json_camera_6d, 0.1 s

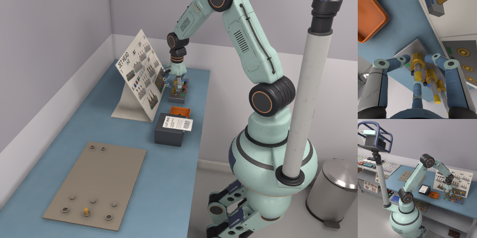R -16 -154 1440, -5 76 65, -29 -63 72, 37, tips 0 -26 146, 23 14 147, -23 13 147. Base. Camera 807, 6 -80 -60
{"arm": {"position": [-0.016, -0.154, 1.440], "rotation": [-0.955, 0.153, -0.253, -0.292, -0.629, 0.720], "gripper": 0.037, "thumb": [0.000, -0.026, 0.146], "index": [0.023, 0.014, 0.147], "middle": [-0.023, 0.013, 0.147]}, "base": [0.000, 0.000, 0.000]}

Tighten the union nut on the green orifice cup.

{"arm": {"position": [-0.016, -0.154, 1.440], "rotation": [-0.690, 0.437, -0.577, -0.722, -0.476, 0.502], "gripper": 0.037, "thumb": [0.000, -0.026, 0.146], "index": [0.022, 0.014, 0.147], "middle": [-0.023, 0.013, 0.147]}, "base": [0.000, 0.000, 0.000]}
